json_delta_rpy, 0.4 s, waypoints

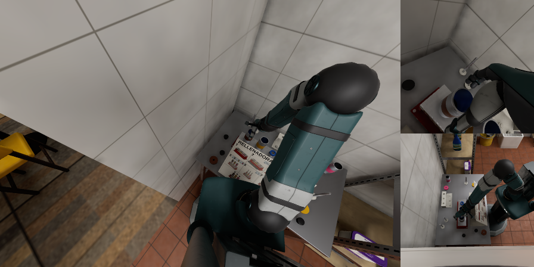R 506 -24 209, -13 11 -99, 96 -23 -15, 91, tips 15 -6 124, 24 100 126, 6 100 125. Base. Camera 5 189 931, 49 12 -86, 24 -97 0

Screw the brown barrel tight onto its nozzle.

{"arm": {"position": {"x": 0.8, "y": 5.6, "z": 26.6}, "rotation": {"roll": -1.8, "pitch": 21.5, "yaw": 28.8}, "thumb": {"thumb_x": 0.1, "thumb_y": 0.5, "thumb_z": -0.6}, "middle": {"middle_x": -0.1, "middle_y": -0.4, "middle_z": -0.3}}, "base": {"forward": -0.1, "left": 0.0, "turn_left": 0.0}}
